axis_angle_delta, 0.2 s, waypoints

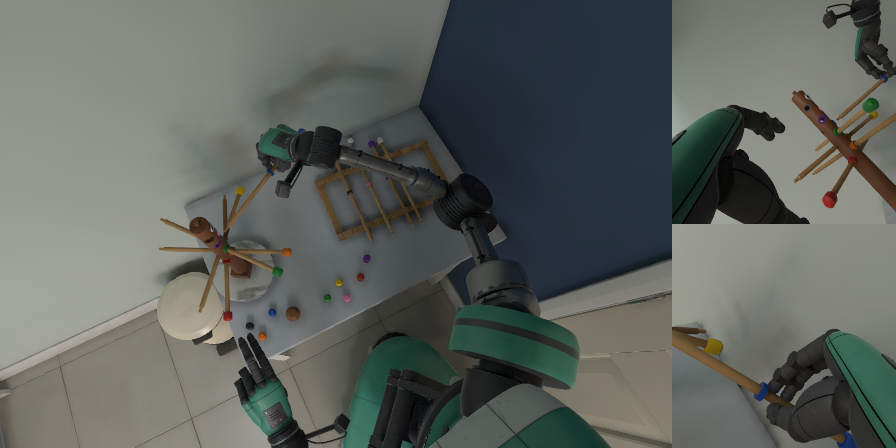R 592 -434 282, 16 -4 -99, 95 -25 16, 6, tips 15 34 125, 24 56 126, 6 56 126, -10 41 61, -21 38 56. L 474 -36 251, 73 -51 -47, -28 41 -87, 96, tips 15 12 123, 23 -106 124, 6 -106 125, -10 -40 66, -22 -39 60. Base. Camera 309 -76 1079, 12 -32 -94, -94 -33 -1

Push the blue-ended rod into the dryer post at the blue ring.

right position: 0.2 0.8 0.1; rotation: 0.32 0.17 0.93 0.1; gripper: 0.0; thumb: 0.0 0.5 -0.1; index: -0.1 -0.3 -0.1; middle: 0.0 -0.2 -0.1; ring: 0.0 0.0 0.0; little: 0.0 0.0 0.0
left position: 0.0 0.0 0.0; thumb: 0.0 0.0 0.0; index: -0.1 0.0 0.0; middle: 0.0 0.0 0.0; ring: 0.0 0.0 0.0; little: 0.1 0.0 0.0
base: 0.0 0.0 0.0
